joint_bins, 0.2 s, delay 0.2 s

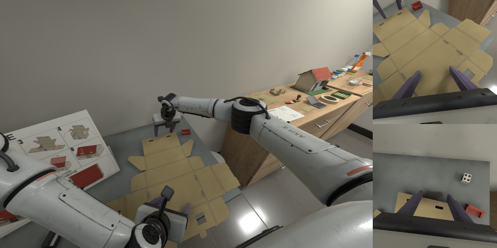R joints 81 13 -94 49 -99 58 36, 689 -96 38, 34 14 -93, 7 -99 -12, 80. L joints 93 2 -127 130 -150 70 114, 320 -47 19, 46 -33 -82, -58 -82 0, 96. Torso joints 361. Base. Camera 148 -30 540, 72 -28 -64, -36 -93 0

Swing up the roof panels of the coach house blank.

131 129 128 131 127 131 143 159 128 128 128 128 128 128 128 191 128 128 128 128
